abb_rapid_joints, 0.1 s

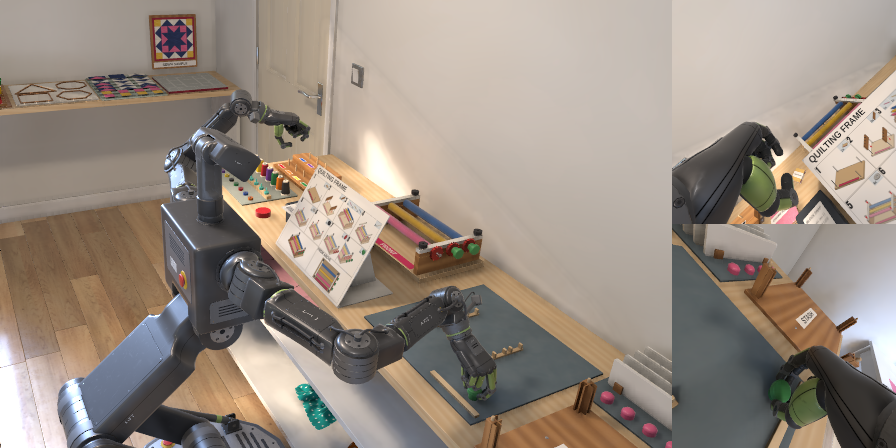R joints 72 75 -70 93 48 -95 90, 464 -550 833, 0 0 -100, 25 -97 0, 25, tips 15 27 124, 24 67 125, 6 68 125, -9 40 61, -21 39 56. L joints 88 79 -37 109 90 -79 16, 440 358 1136, 40 -12 -91, -88 24 -42, 16, tips 17 -26 107, 17 -69 108, 6 -44 74, -10 -40 66, -22 -39 60. Torso joints 279. Base. Camera -486 -1447 1857, 46 77 -44, 87 -49 6
T_ROB_R: MoveAbsJ [72.2,74.9,-69.7,93.2,48.4,-94.6,90.3], vmax, fine, tool0;
T_ROB_R: g_MoveTo 25.4;
T_ROB_R: Set_thumb [14.7,26.9,124.1];
T_ROB_R: Set_index [23.7,66.9,125.5];
T_ROB_R: Set_middle [6.0,67.7,124.9];
T_ROB_R: Set_ring [-9.5,39.7,61.3];
T_ROB_R: Set_little [-20.6,39.0,55.5];
T_ROB_L: MoveAbsJ [87.8,79.0,-37.0,109.0,90.3,-78.6,16.3], vmax, fine, tool0;
T_ROB_L: g_MoveTo 15.6;
T_ROB_L: Set_thumb [16.8,-25.8,106.6];
T_ROB_L: Set_index [16.9,-68.9,108.1];
T_ROB_L: Set_middle [6.4,-43.8,73.8];
T_ROB_L: Set_ring [-9.9,-40.4,66.0];
T_ROB_L: Set_little [-21.6,-39.1,59.9];
Set_torso [279.0];
Set_base [0.0,0.0,0.0];

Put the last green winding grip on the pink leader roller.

T_ROB_R: g_MoveTo 10.5;
T_ROB_R: Set_thumb [16.9,49.0,117.3];
T_ROB_R: Set_index [22.0,54.2,121.6];
T_ROB_R: Set_middle [5.9,57.6,121.2];
T_ROB_R: Set_ring [-9.5,39.7,58.4];
T_ROB_R: Set_little [-20.3,39.0,54.3];
T_ROB_L: Set_thumb [16.7,-25.8,106.6];
T_ROB_L: Set_index [17.0,-68.6,108.2];
T_ROB_L: Set_middle [6.5,-43.9,73.9];
T_ROB_L: Set_ring [-10.0,-39.7,65.7];
T_ROB_L: Set_little [-20.6,-39.1,59.4];
Set_base [0.1,-0.1,0.0];
